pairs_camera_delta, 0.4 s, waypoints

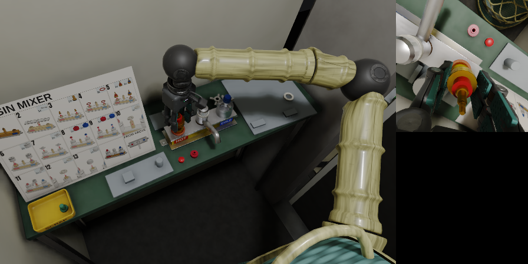R -63 -40 879, -9 55 83, -71 55 -44, 42. Base. Camera 832, 8 -54 -84

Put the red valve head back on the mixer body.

position x=+2 y=-2 z=+3 rotation rx=+0.9 ry=-1.8 rz=-2.6 grip=-10 | base forward=+0 left=+0 turn_left=+0.0
